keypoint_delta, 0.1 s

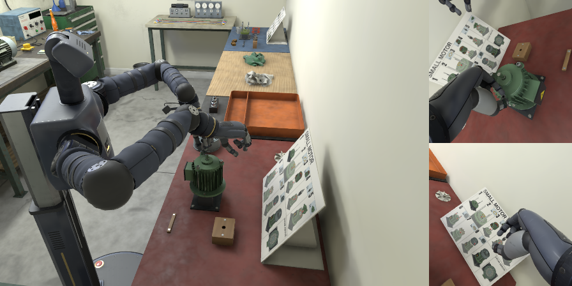R 74 559 835, 34 94 7, 87 -34 37, 7, tips 15 31 124, 15 63 125, 6 43 74, -10 40 66, -22 39 60. L -52 686 1028, 1 100 0, -67 1 75, 2, tips 16 -33 124, 16 -56 124, 7 -45 63, -10 -42 56, -22 -42 51. Base. Camera 873, -1 54 84, 100 1 0

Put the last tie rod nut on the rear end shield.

R500500499505499502497502499t501501500i500500500m500500499r500500499l500500500 L500500499505500498497500502t500492498i502506498m500501501r500501501l500500500
